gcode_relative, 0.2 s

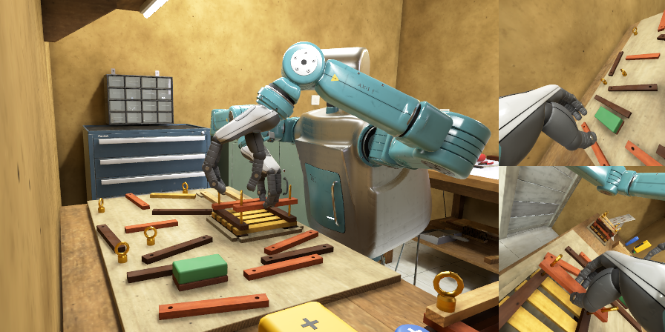R 437 169 99, 1 0 -100, -11 99 0, 17, tips 15 32 124, 22 64 125, 4 64 125. L 588 380 198, 0 0 -100, -97 24 0, 36, tips 15 -21 124, 21 -72 125, 4 -72 125. Base. Camera 788 960 338, -35 -92 -18, -93 36 1

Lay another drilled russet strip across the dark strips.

T1 G91 G1 X0.2 Y-0.2 Z-19.8 A0.0 B0.0 C0.0 S2.8
